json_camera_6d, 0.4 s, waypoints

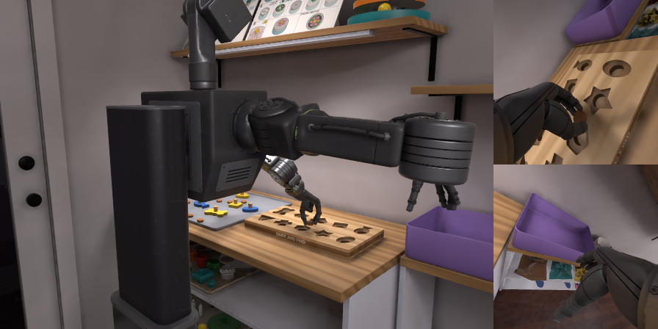R 430 98 914, 1 98 18, 97 -5 23, 81, tips 13 -10 103, 18 89 104, 3 90 105, -11 90 102, -24 88 86. L 210 188 1280, 0 98 18, -92 8 -39, 19, tips 13 -23 104, 20 -54 105, 5 -55 105, -9 -36 47, -18 -35 43. Base. Camera 480, -1 -98 -18
{"right": {"position": [0.430, 0.098, 0.914], "rotation": [-0.238, -0.174, 0.955, 0.971, -0.049, 0.234], "gripper": 0.081, "thumb": [0.013, -0.010, 0.103], "index": [0.018, 0.089, 0.104], "middle": [0.003, 0.090, 0.105], "ring": [-0.011, 0.090, 0.102], "little": [-0.024, 0.088, 0.086]}, "left": {"position": [0.210, 0.188, 1.280], "rotation": [0.396, 0.164, -0.904, -0.918, 0.075, -0.389], "gripper": 0.019, "thumb": [0.013, -0.023, 0.104], "index": [0.020, -0.054, 0.105], "middle": [0.005, -0.055, 0.105], "ring": [-0.009, -0.036, 0.047], "little": [-0.018, -0.035, 0.043]}, "base": [0.000, 0.000, 0.000]}

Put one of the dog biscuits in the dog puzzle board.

{"right": {"position": [0.430, 0.098, 0.914], "rotation": [-0.239, -0.174, 0.955, 0.971, -0.049, 0.234], "gripper": 0.081, "thumb": [0.013, -0.010, 0.103], "index": [0.018, 0.089, 0.104], "middle": [0.003, 0.090, 0.105], "ring": [-0.011, 0.090, 0.102], "little": [-0.024, 0.088, 0.086]}, "left": {"position": [0.298, 0.203, 1.201], "rotation": [0.291, 0.166, -0.942, -0.957, 0.062, -0.285], "gripper": 0.004, "thumb": [0.014, -0.033, 0.101], "index": [0.019, -0.049, 0.104], "middle": [0.005, -0.049, 0.103], "ring": [-0.009, -0.035, 0.048], "little": [-0.018, -0.035, 0.043]}, "base": [0.000, 0.000, 0.000]}
